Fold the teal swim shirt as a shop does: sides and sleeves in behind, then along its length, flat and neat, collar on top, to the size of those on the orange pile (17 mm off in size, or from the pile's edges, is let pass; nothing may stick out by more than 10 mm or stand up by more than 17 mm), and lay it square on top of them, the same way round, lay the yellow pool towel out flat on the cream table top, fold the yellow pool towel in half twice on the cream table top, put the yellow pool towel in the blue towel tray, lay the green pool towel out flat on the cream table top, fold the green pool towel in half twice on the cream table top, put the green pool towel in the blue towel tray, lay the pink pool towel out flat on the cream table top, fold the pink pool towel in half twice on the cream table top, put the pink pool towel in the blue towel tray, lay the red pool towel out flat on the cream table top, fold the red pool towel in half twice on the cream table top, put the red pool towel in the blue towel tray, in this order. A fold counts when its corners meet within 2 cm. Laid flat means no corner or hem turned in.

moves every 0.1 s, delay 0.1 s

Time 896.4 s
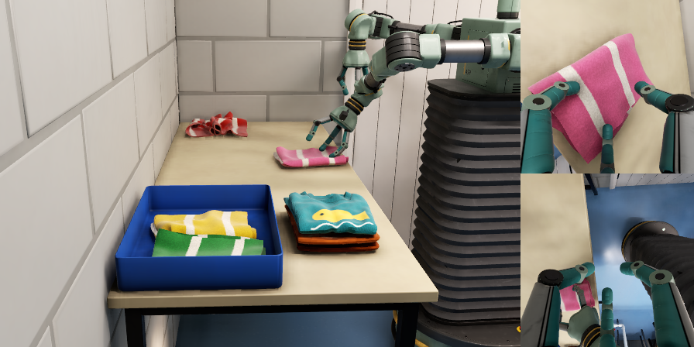C518 R581578725500600500587500450044t500470647i526515647m474515646e608524789 L547614670439578486424437483090t500553647i546474647m454474647e594532619

L501507499m500499500
L502505499i500498500
L504502499m500498500
L507501499500501500500i500496500m500497500
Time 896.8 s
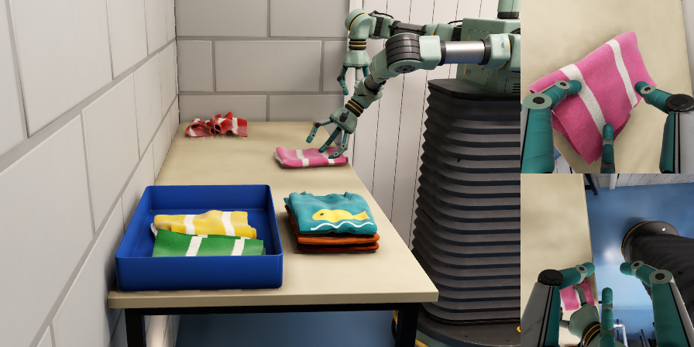C518 R581578725500600500587500450044t500470647i526515647m474515646e608524789 L548615670439578486424437483088t500553647i546477647m454476646e594534619

L509501500500502500500i501495500
L512501500501503500500i501494500m500496500
L514501500501503500500i501493500m500495501
L515501500500503500500
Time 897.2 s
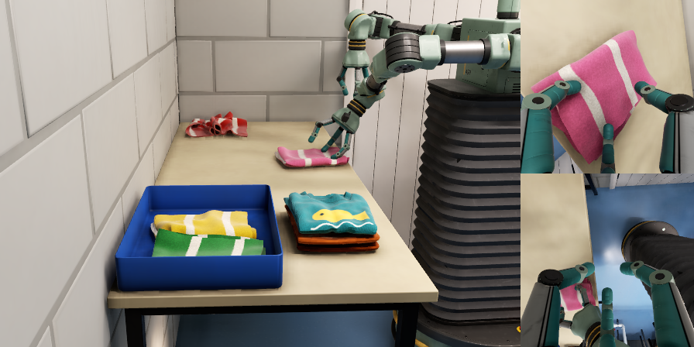C518 R581578725500600500587500450044t500470647i526515647m474515646e608524789 L550615671438578487424437484088t500553647i546476646m454476646e594533619

L516501500500503500500i501494500m500494501
L516502501500504500500m499494500
L516502500
L515502500500504500500i501495500m499493500
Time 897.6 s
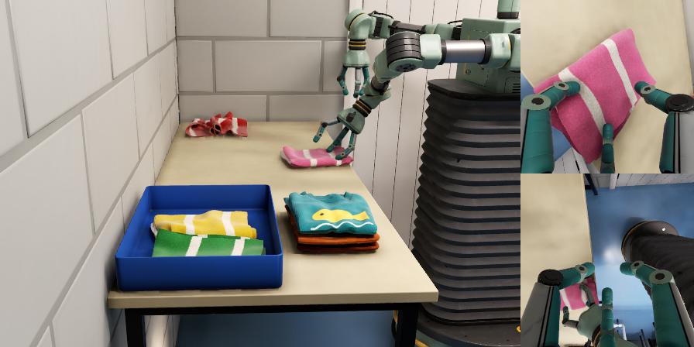C518 R581578725500600500587500450044t500470647i526515647m474515646e608524789 L554615671438578489424437487089t500553647i545474646m455475647e594533618

L515501500m499493499
L514501500500503500500i501494500
L513501500
L510502500500502499500i502494500m498493500
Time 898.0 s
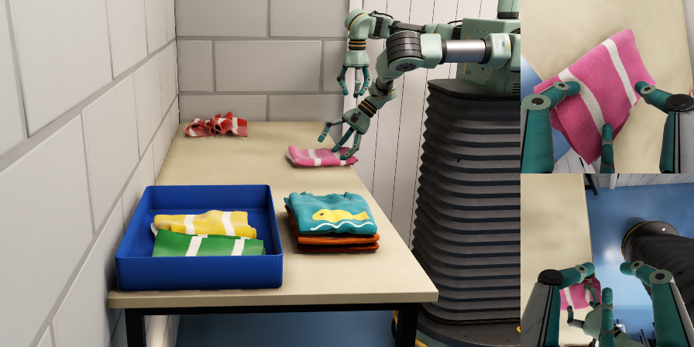C518 R581578725500600500587500450044t500470647i526515647m474515646e608524789 L558615672437577492423437489089t500553647i545474646m455474646e595532617

hold
hold
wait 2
L503498499t500505500i507492500m493491500
L503495499i508492500m492490500
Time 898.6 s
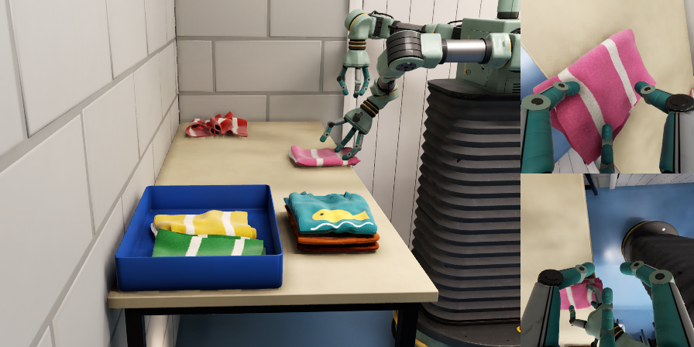C518 R581578725500600500587500450044t500470647i526515647m474515646e608524789 L559615672437578492423437490090t500553647i545473646m455474646e595532617

L502491499i509491500m491490500
L502489499
L502487499i508495499m492494499
L503485499
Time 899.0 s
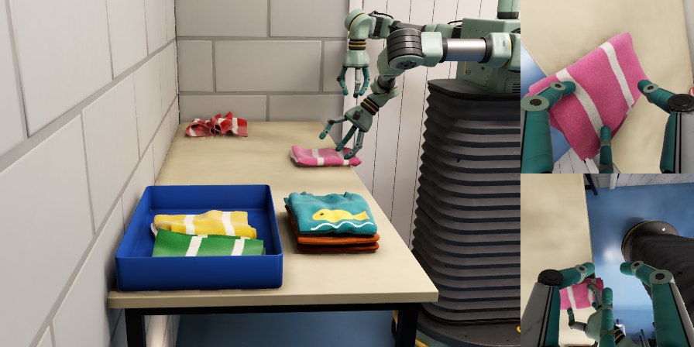C518 R581578725500600500587500450044t500470647i526515647m474515646e608524789 L559613672438578492423437490102t500558647i550467647m450467647e595530616

L507483499499501500500i504500499m497499499
L511483499499502501500i499504500m502504500
L515487499i496505501m504506501
L519492500i495505501m504506501
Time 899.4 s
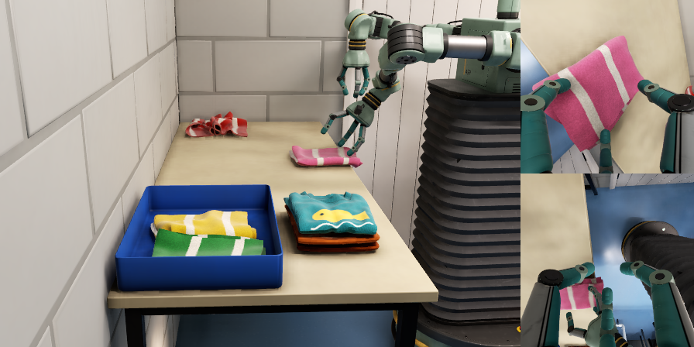C518 R581578725500600500587500450044t500470647i526515647m474515646e608524789 L561609672438578492423437492109t500558647i555466646m445465646e595527616

L522497501500501500500
L525500501m502502500
L526502501
L526504501
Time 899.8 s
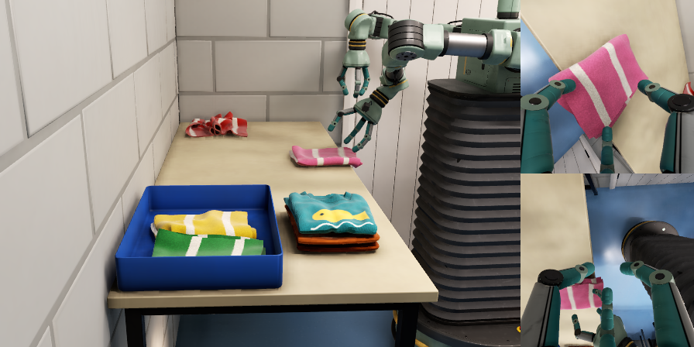C518 R581578725500600500587500450044t500470647i526515647m474515646e608524789 L567607672437578493423437493101t500558647i551471647m449471647e595525617

L524505501
L522508501
L519512501e500506514
L516516501e500504517
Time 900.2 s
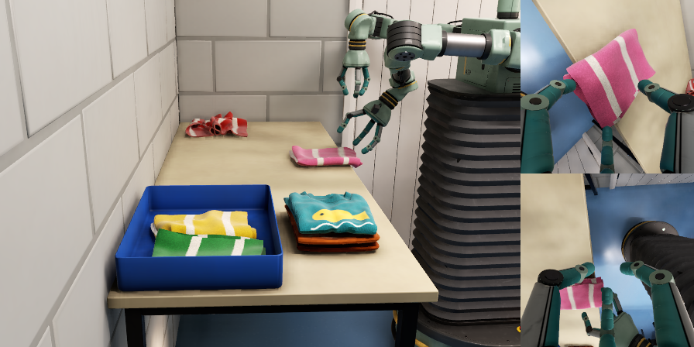C518 R581578725500600500587500450044t500470647i526515647m474515646e608524789 L574609673437578493423437493100t500558647i551471647m450471647e595526620

L513520500e500503518
L510522500e500502519
L506524500e501506520
L503524500e501508518
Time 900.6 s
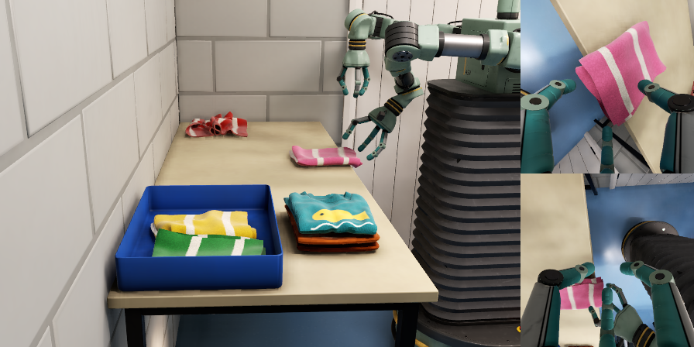C518 R581578725500600500587500450044t500470647i526515647m474515646e608524789 L579615673437578493423437493100t500558647i551471647m450471647e595527626

L499522499e501508514
L496518498e500507507
L494514498e500508503
L492509498
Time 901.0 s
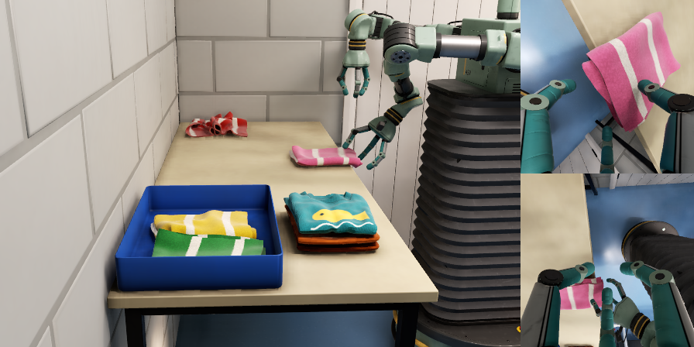C518 R581578725500600500587500450044t500470647i526515647m474515646e608524789 L579623673437578493423437493100t500558647i551471647m450471647e595528631

L490506498
L489503498
R501498499 L488501498
L490500498
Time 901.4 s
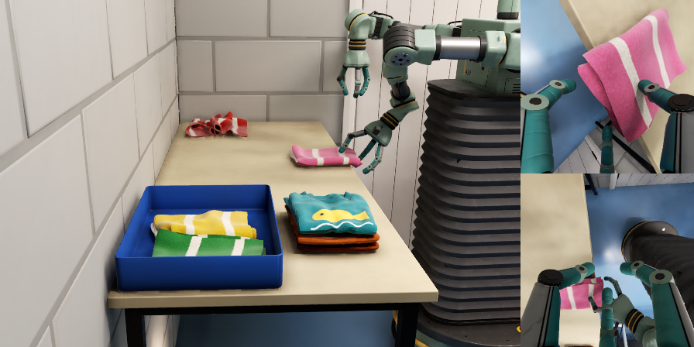C518 R581578725500600500587500450044t500470647i526515647m474515646e608524789 L575626673437578493423437493100t500558647i551471647m450471647e595530630

L493499499
hold
hold
hold
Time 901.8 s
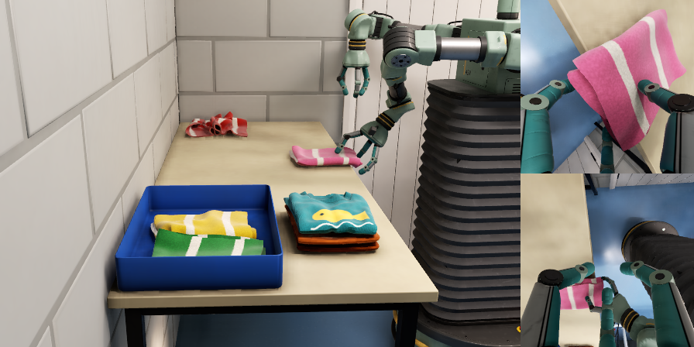C518 R581578725500600500587500450044t500470647i526515647m474515646e608524789 L573626673437578493423437493100t500558647i551471647m450471647e595531629

hold
L500498499t500497500i496502500m504502500
L500497499
Lm504502500
L501496499t500498500i496502500m504502500
L501496499t500498500i496502500m504502500
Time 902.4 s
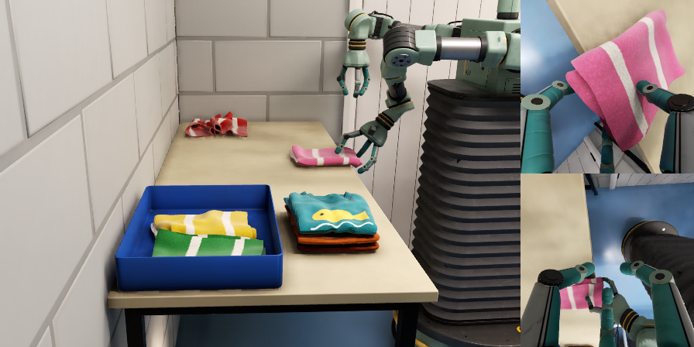C518 R581578725500600500587500450044t500470647i526515647m474515646e608524789 L572626673437578493423437493094t500555647i547473647m453473647e595530629

Lt500498500i496502500m504503500
L500497499t500497500i496502500m504503500
L500497499t500497500i496503500m504503500
L500496499t500496500i496503500m504502500
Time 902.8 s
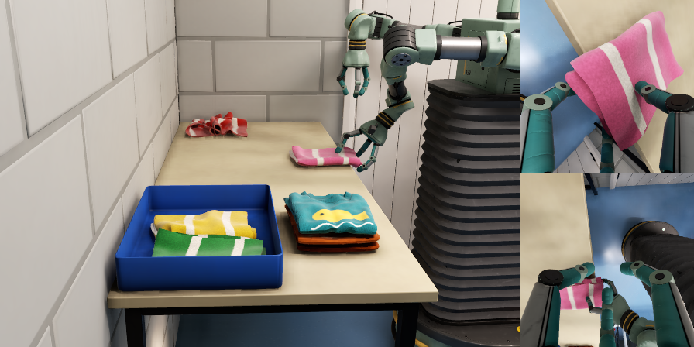C518 R581578725500600500587500450044t500470647i526515647m474515646e608524789 L572625672437578493423437493086t500553647i543475647m457475647e595530629

Lt500496500i496503500m504502500
L501497499t500495500i496502500m504502500
L501497499t500495500i496502500m504502500
L501496499t500495500i495503500m504503500
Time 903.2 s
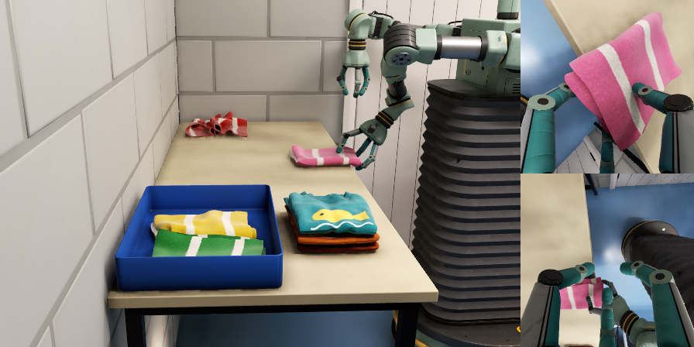C518 R581578725500600500587500450044t500470647i526515647m474515646e608524789 L572624672437578493423437493076t500548647i539478647m461478647e595529628

Lt500495500i495503500m504503500
L500496500t500495500i495503500m505503500
Lt500495500i495503500m505502500
L500497499t500494500i495503500m505502500
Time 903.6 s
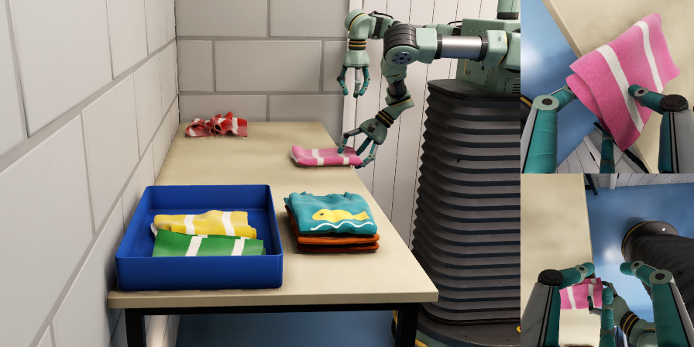C518 R581578725500600500587500450044t500470647i526515647m474515646e608524789 L572623672437578493423437493065t500542647i534480647m466481647e595529628

L500497499t500494500i495503500m505503500
L500496499t500494500i495503500m505503500
Lt500494500i495503500m505503500
L501496499t500494500i495503500m505503500
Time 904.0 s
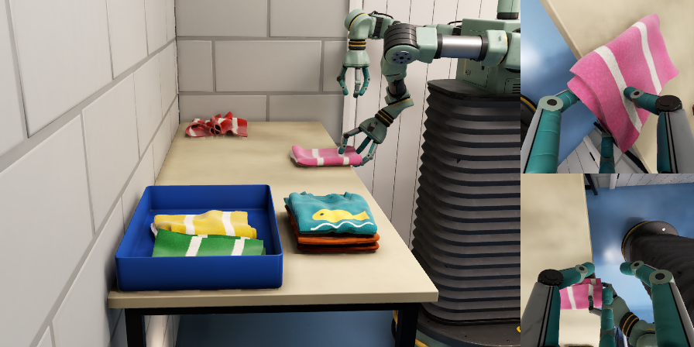C518 R581578725500600500587500450044t500470647i526515647m474515646e608524789 L571623672437578493423437493052t500535647i529484647m471483647e595528628

Lt500494500i495503500m505503500
L501496499t500494500i495503500m505503500
Lt500494500i494503500m505503500
L500496499t500494500i494503500m505503500
